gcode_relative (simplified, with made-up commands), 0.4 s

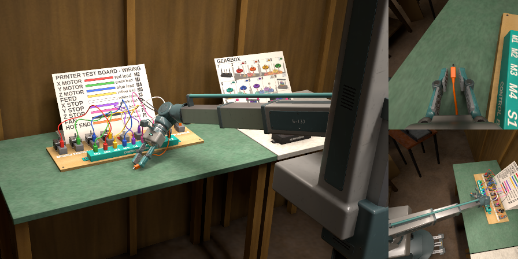R 742 371 825, -29 70 -65, 92 38 0, 24. Base. Camera -798 1046 1691, 79 -47 -40, -49 -87 4

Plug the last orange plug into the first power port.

G91 G1 X0.0 Y0.0 Z0.0 A-0.4 B-0.1 C0.1 S0.2
